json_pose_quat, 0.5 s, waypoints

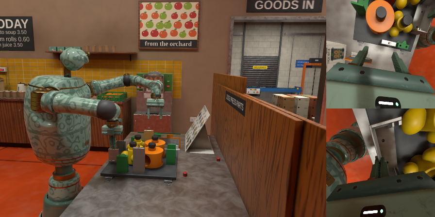R 304 -2 968, 1 1 -100, 100 -1 1, 4. L 521 202 1101, 0 -33 -94, -100 1 0, 68. Base. Camera 695 -1275 1418, -8 98 -17, 100 8 2
{"right": {"position": [0.304, -0.002, 0.968], "rotation": [0.001, 0.711, 0.703, 0.004], "gripper": 0.004}, "left": {"position": [0.521, 0.202, 1.101], "rotation": [0.119, 0.694, -0.700, 0.118], "gripper": 0.068}, "base": [0.000, 0.000, 0.000]}

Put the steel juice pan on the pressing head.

{"right": {"position": [0.304, -0.002, 0.956], "rotation": [0.002, 0.711, 0.703, 0.003], "gripper": 0.000}, "left": {"position": [0.520, 0.203, 1.102], "rotation": [0.121, 0.694, -0.700, 0.116]}, "base": [0.000, 0.001, -0.001]}
